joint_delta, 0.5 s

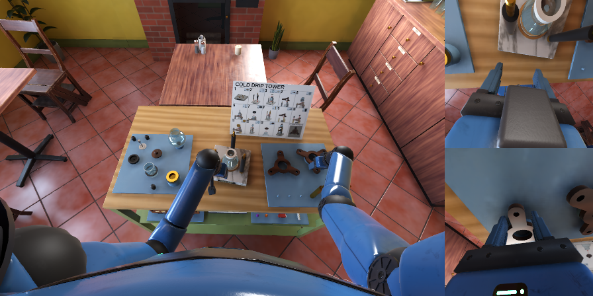R joints 29 28 48 9 -63 -34, 580 -454 37, 26 1 -96, -4 100 0, 50. L joints -25 1 106 0 -93 16, 460 43 151, 24 -10 -97, -16 -98 6, 67. Torso joints 784. Base. Head 3 57. Camera 100 3 917, 54 3 -84, 5 -100 0

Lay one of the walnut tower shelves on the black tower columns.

R501500499501501498450 B500500500 E500500
